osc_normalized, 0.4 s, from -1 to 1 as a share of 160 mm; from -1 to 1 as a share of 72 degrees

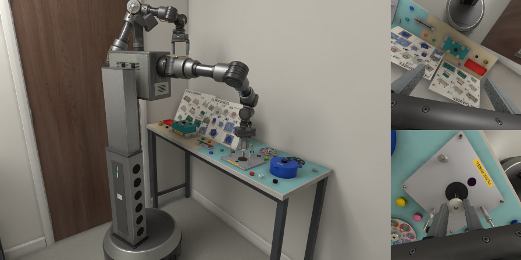R 245 -629 88, -1 0 -100, -74 68 1, 28. L 384 -50 605, 0 0 -100, 0 100 0, 110. Base. Camera -1069 -1198 639, 78 55 -30, 58 -82 1

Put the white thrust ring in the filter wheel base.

[-0.011, 0.005, -0.053, 0.000, 0.000, 0.000, 0.66, 0.000, 0.000, 0.000, 0.000, 0.000, 0.000, -1.00, 0.000, 0.000, 0.000]
